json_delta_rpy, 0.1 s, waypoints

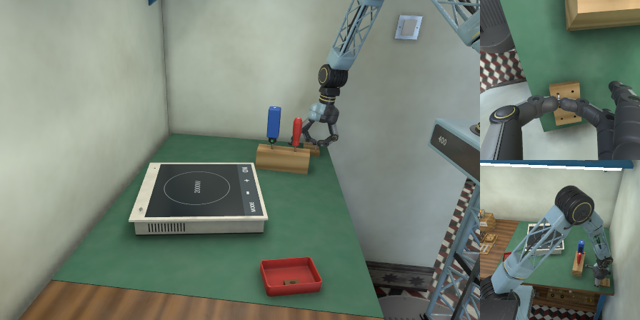R 383 -514 46, 8 -2 -100, 95 -31 8, 1, tips 0 -15 158, 30 97 176, 0 10 160, -30 95 176. Base. Camera 685 741 557, 0 -90 -43, -100 -2 4

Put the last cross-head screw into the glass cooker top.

{"arm": {"position": {"x": 45.9, "y": -6.0, "z": 37.9}, "rotation": {"roll": 0.0, "pitch": -0.1, "yaw": 6.8}, "grip": 0.00, "thumb": {"thumb_x": 0.0, "thumb_y": 3.8, "thumb_z": -2.2}, "index": {"index_x": 0.0, "index_y": -2.1, "index_z": 0.1}, "middle": {"middle_x": 0.0, "middle_y": -6.5, "middle_z": -3.5}, "ring": {"ring_x": 0.0, "ring_y": -0.8, "ring_z": 0.4}}}
